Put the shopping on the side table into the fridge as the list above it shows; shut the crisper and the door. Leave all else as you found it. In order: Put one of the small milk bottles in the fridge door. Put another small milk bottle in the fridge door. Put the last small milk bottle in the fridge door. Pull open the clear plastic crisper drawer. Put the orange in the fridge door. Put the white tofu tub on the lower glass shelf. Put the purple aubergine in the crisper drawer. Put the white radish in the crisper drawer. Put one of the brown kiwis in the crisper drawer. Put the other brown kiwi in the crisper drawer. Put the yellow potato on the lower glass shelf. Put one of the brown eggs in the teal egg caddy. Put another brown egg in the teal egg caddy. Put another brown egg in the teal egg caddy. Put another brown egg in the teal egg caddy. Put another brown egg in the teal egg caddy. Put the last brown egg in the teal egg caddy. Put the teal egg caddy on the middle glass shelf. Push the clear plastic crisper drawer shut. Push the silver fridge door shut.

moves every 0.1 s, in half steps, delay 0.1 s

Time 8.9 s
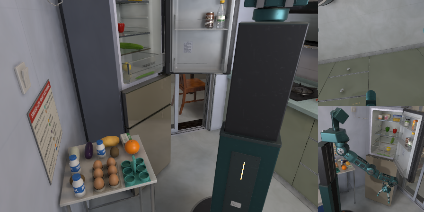C525 R656653588500600500540500591148t500416653i573542653m427542653e640570548

hold
R500504508506498497500t500506500i495497500m505497500
R504512521514496495500t500512500i490494500m510494500
R503520533523494492500i490494500m510494500
R502524542529492489500t500509500i491495500m509495500
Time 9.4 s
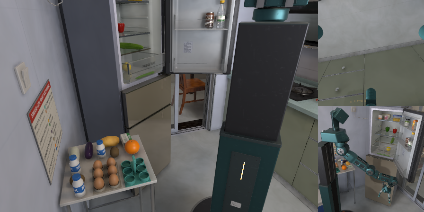C525 R656655593503599509538490592131t500426653i564537653m436537653e639574545

R500524547533490488500t500506500i491495500m509495500
R497520549533488488500t500505500i491495500m509495500
R493518545533484488500t500505500i491495500m509495500
R489514544532482487500t500507500i491495500m509495500
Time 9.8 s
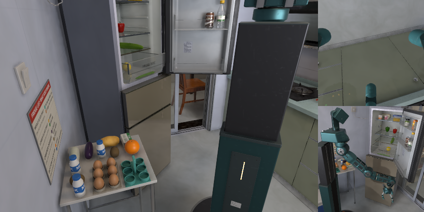C525 R656659602509595530529468590113t500433653i555532653m445532653e636580541

R482510536529478487500t500508500i490495500m510495500
R475504535527474485500t500508500i490494500m510494500
R469500529523472487500t500508500i490494500m510494500
R463496524516468488500t500508500i490494500m510494500
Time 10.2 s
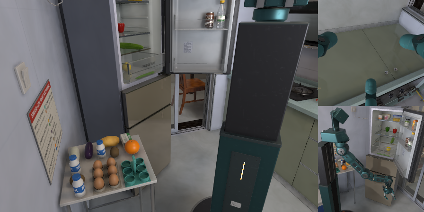C525 R651661612511584553506446584087t500443653i543525653m457525653e629589534

R458496520512466489500t500508500i490494500m510494500
R454494519507464487500t500508500i489494500m511494500
R454492516505464487500t500511500i490494500m510494500
R452490513502464487500t500512500i495497500m505497500
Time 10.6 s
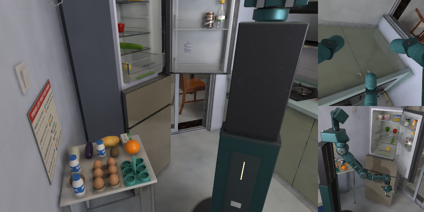C525 R642659616504580560483442579065t500452653i532519653m468519653e625591532

R452490510500464489500t500512500i496498500m504498500
R450490508499464490500t500509499i498499499m502499499
R450490508497464489500t500509497i486492495m514492495
R449488507497464489500t500503500i499499500m501499500
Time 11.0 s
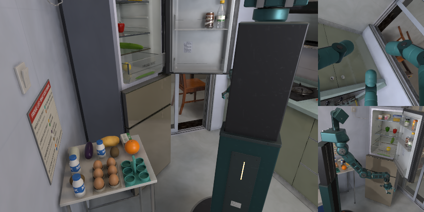C525 R631657618494580559457445571048t500465652i527516652m473516652e620592531

R449486507497464489500t500505499i495497498m505497498
R449488504496464487500t500514496i487493494m513493494
R449486504496464487500t500501501i504502501m496502501
R449484504497464489500
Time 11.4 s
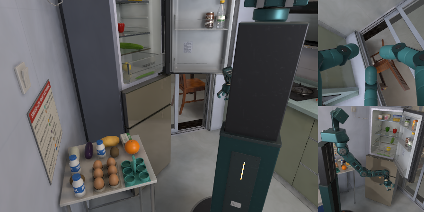C525 R620655619486583554434451557024t500476650i516509648m484509648e616591532

R450484503497464489500
R449486501498464486500
R448484500498464486500t500499500
R448482500499464487500
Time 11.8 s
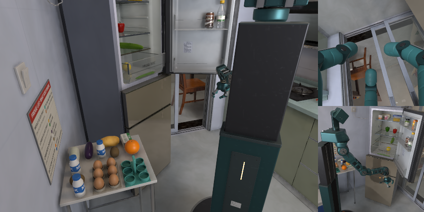C525 R609651619481586548416460538043t500470653i526515652m474515652e611591532

R448482500499464487500
R449484499498464486500
R449482499498464486500
R448480497499464487500
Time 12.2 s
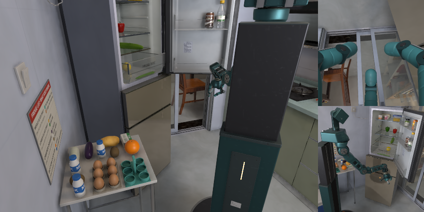C525 R597648619477589541406470514044t500469653i526515652m474515652e606590533

R448480497500464486500
R446480496500466486500
R448478494499466484500
R448478494500464483500
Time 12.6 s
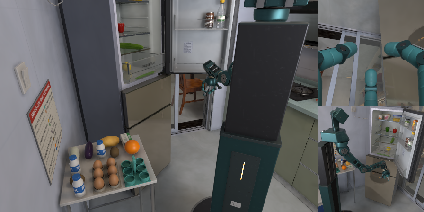C525 R586643618477591534403480488044t500469653i526515652m474515652e600589533

R448478494502464484500
R448478494502466484500
R446476493502466484500
R448476491502466484500
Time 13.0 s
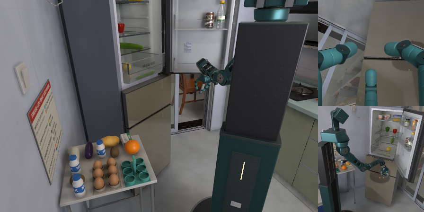C525 R573638616481594529409494459044t500469653i526515652m474515652e593588532

R449476490503466483500
R448474489503466483500
R445474489503466483500
R445474489505466482500
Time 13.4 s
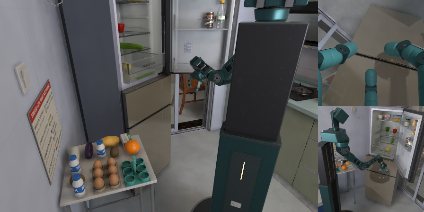C525 R563633614485595527420504440044t500469653i526515652m474515652e589588531

R447474487506468480500
R447472487506468480500
R449472487506468483500
R454474486505470485500
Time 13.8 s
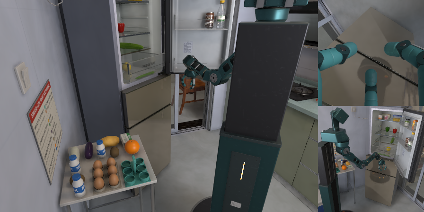C525 R551627611493596528439518423044t500469653i526515652m474515652e583586529

R461478488506476486500
R469482491506482489500
R480490494502488493500
hold
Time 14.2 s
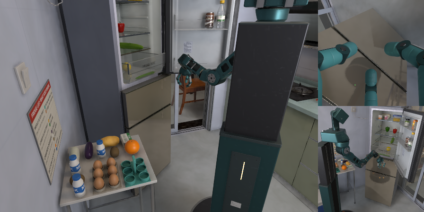C525 R544623609497595531455526415044t500469653i526515652m474515652e578586526

hold
hold
hold
R500510500e501514499
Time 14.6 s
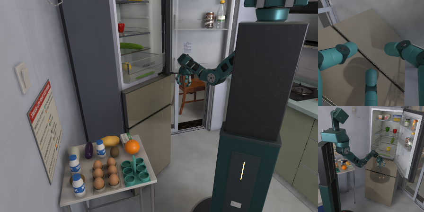C525 R543623609497595530456526414044t500469653i526515652m474515652e578585526

R500528500e501530499
R500542500e501542499
R500544500e501544499
R500536500e500540500
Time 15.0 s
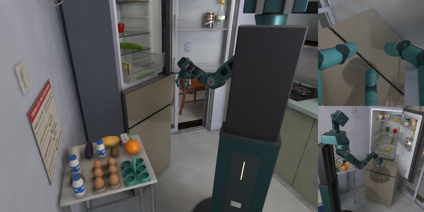C525 R543630609497595530456526414044t500469653i526515652m474515652e578591526

R500522500e500526500
R500506500e500508500
hold
hold
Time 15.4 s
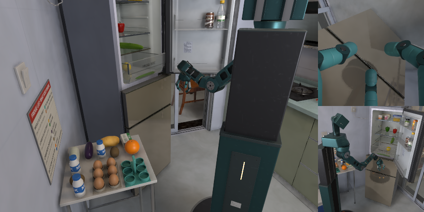C525 R543633609497595530456526414044t500469653i526515652m474515652e578596526

hold
hold
B500500505
B499500515
B498500527
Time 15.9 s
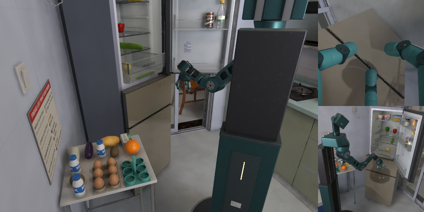C525 R543633609497595530456526414044t500469653i526515652m474515652e578596526

R497500497 B498500538
B497500547
R496500498 B497500556
B496500563
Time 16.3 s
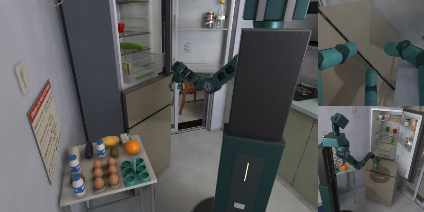C525 R527633600494595530466526410044t500469653i526515652m474515652e571596522

B496500569
B495500574
B495500577
B495500579
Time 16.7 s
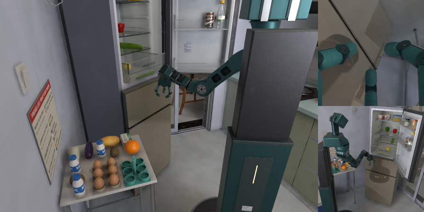C525 R500634580488595528485526405044t500469653i526515652m474515652e559596512

B496500580
B496500579
R500500500 B495500576
B495500572
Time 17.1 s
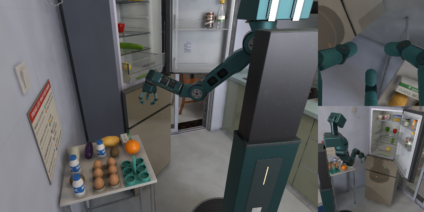C525 R475633549482595524508526404044t500469653i526515652m474515652e548596497

R501498499 B496500566
B497500559
B497500551
B497500541
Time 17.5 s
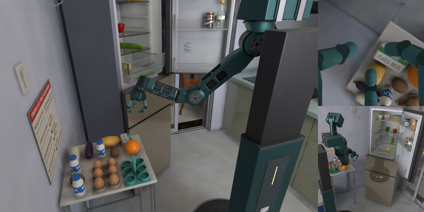C525 R460633519478595520527526407044t500469653i526515652m474515652e542596483

R501500504 B498500531
B499500521
B499500510
R501500504 B501500505
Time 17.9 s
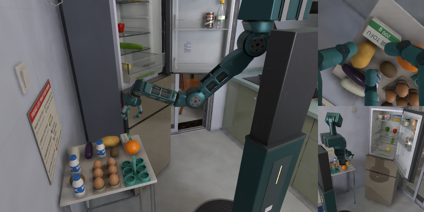C525 R455633503476595518536526411044t500469653i526515652m474515652e540596476

B506500510
B513500520
R497502500 B519500530
B525501539
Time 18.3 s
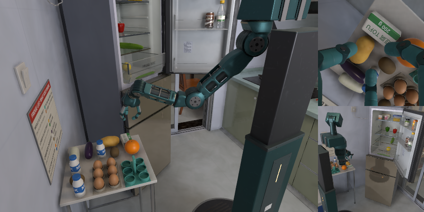C525 R452633500475595517539526412044t500469653i526515652m474515652e538596476

R497502500 B530501548
B534502555
B538502562
B542502568
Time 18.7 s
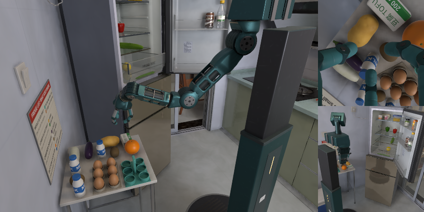C525 R439633486472595512553526420044t500469653i526515652m474515652e527596476

R499502499 B545503572
B547503578
B549503579
B549504580
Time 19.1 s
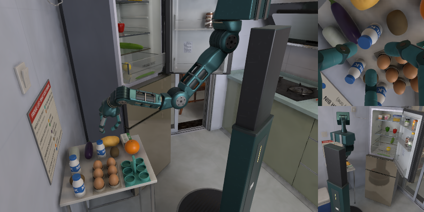C525 R428633468471595507568526431044t500469653i526515652m474515652e517596475

B549504581
B548504578
B547503574
B545503571
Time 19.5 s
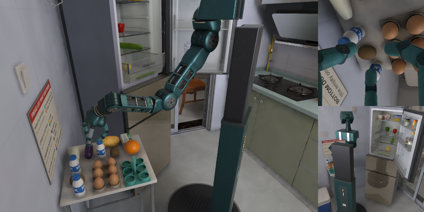C525 R419633443470595500583526450044t500469653i526515652m474515652e503596471

B542503568
B538503562
B533502554
B529502545
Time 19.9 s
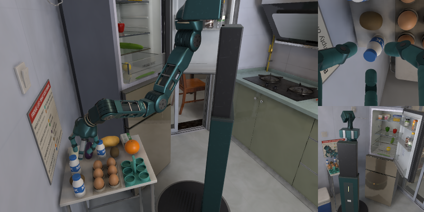C525 R416634420471595493591526468044t500469653i526515652m474515652e493596465

R501498501 B524501537
B518501528
B512501519
R501498501 B506501511
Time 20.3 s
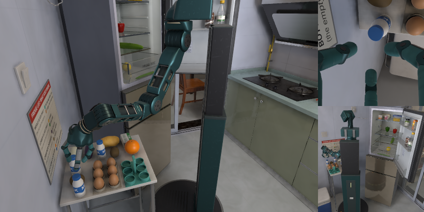C525 R415634407472595490594526479044t500469653i526515652m474515652e487596461

hold
hold
hold
hold
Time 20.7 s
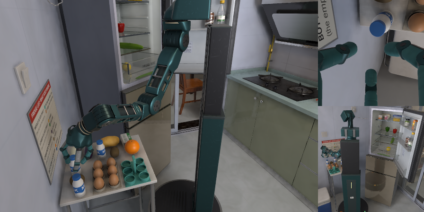C525 R416633405472595489595526481044t500469653i526515652m474515652e486596461

R499502501
hold
hold
hold
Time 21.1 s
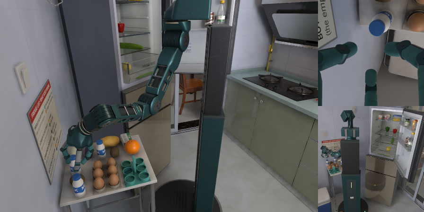C525 R416634405472595489595526481044t500469653i526515652m474515652e486596461

R500516508 B500500500
R494536517
R490552518501502501500
R488556517
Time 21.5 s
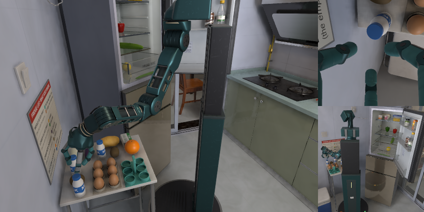C525 R416637406472595489595526481044t500469653i526515652m474515652e486598462

R488552511
R490544507
R491536503
R493530501t500503500i498499500m502499500
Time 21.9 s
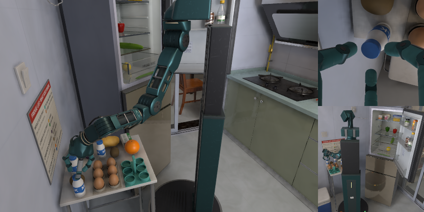C525 R413648409471595490594527480044t500469653i526515652m474515652e486599464

R493522498t500505500i496498500m504498500
R494516500t500505500
Rt500505500i496498500m504498500
R500502500t500505500i496498500m504498500
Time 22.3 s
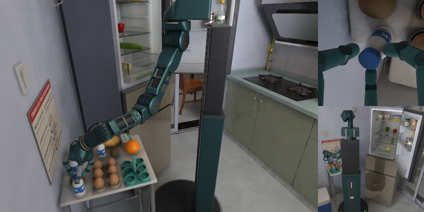C525 R411654409471595490594527480037t500474653i523513652m477514652e485598463

Rt500505500i496498500m504498500
R500500500t500501500i496498500m500500501
Ri496498500m499500500
Rt500504499i498499499m504498499
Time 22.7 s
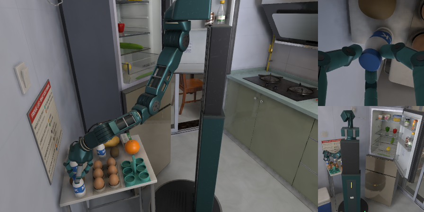C525 R411654409471595490594527480031t500477653i520511653m478512653e485598463

Rt500509497i493496497m510494496
R500498500t500512495i490494494m514492493
R498486504499504499500i489494495m513492494
R496472507500508497500t500510496m512493494
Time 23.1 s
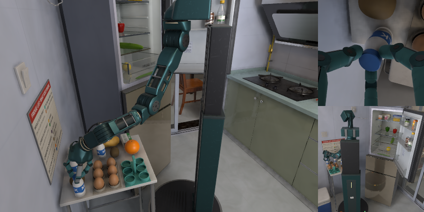C525 R411654409471595490594526480027t500479652i518511652m480512652e485598463

R495458513499510496500
R495448521499512493500
R495442535500516492500t500511496i488493494m514492494
R493440545500518492500t500512495i486492493m515491493
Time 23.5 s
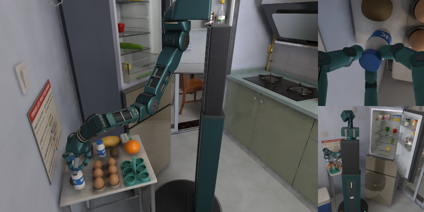C525 R410644413474596492593522472027t500479652i518511652m480512652e484597464

R494452552502518493500t500514494i485491492m517490492
R497468549504514493500
R498484530504508496500
R500494508t500513494
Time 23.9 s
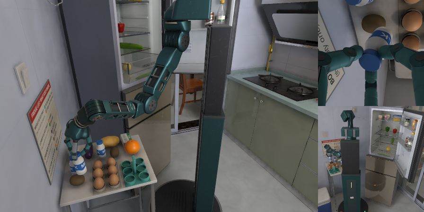C525 R409635423479598496590518461027t500479652i518511652m480511652e481597466

hold
hold
R498490535503510497500
R494480575504520496500
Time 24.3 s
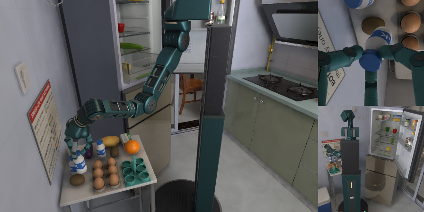C525 R409634426479598498589518459027t500479652i518511652m480511652e481597467

R489478599504526496500
R486480607504528499500
R481484611504532504500
R480488610500534508500
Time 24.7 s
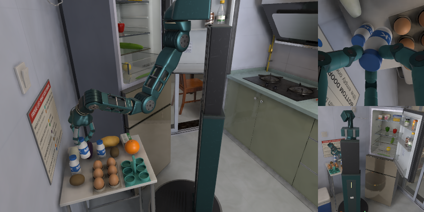C525 R407631446480598504581518444027t500479652i518511652m480511652e480600472

R483490610498536510500
R488492610500536511500
R495494612500536508500
R504498612501534504500
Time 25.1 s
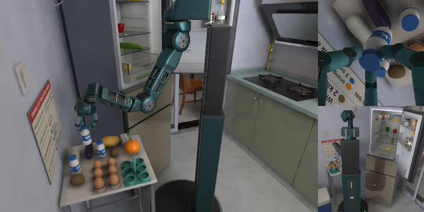C525 R403629470475596509561523424027t500479652i518511652m480511652e480604482

R515502609501532501500
R524504610503532500500
R531504608503532497500
R535504604502530496500
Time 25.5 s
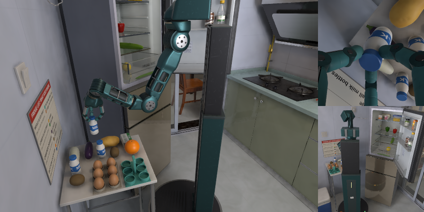C525 R407629494477596515541524412027t500479652i518511652m480511652e482608491

R540504603502530496500
R545502603503530497500
R548500600503530497500
R554500598503530497500
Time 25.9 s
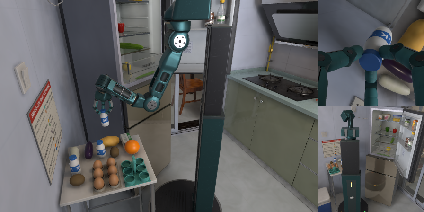C525 R416630517483596520521524405027t500479652i518511652m480511652e485611500

R557498595502530496500
R560496592503530494500
R562494592504530496500
R567494591504530496500
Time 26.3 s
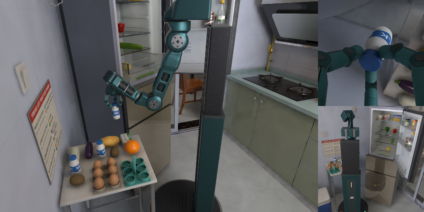C525 R431630540492596525497525403027t500479652i518511652m480511652e491614508

R570490585504528493500
R573486583506528492500
R574484581506528492500
R576482580504528493500
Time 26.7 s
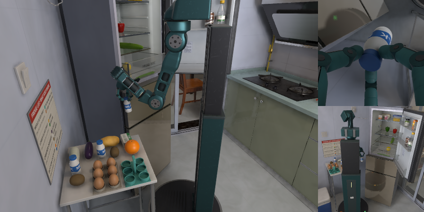C525 R445628557501596528480528406027t500479652i518511652m480511652e494615512

R574478578506528495500
R574474578506530495500
R571470581507534496500
R567466583508536500500
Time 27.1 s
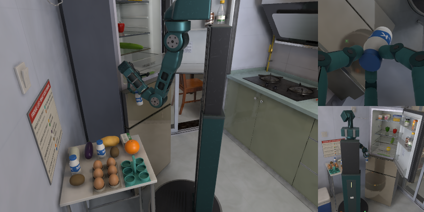C525 R462623574511595530461531414027t500479652i518511652m480511652e495615518

R566462581507536502500
R566460581508536503500
R567458580508534503500
R569454576507532502500
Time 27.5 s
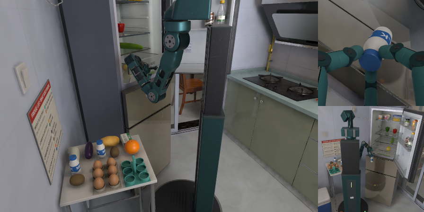C525 R477615592517594531438535429027t500479652i518511652m480511652e493612529

R570452574507532502500
R570452571508530503500
R573450569507528502500i484492492m517490491
R575448564507526502500
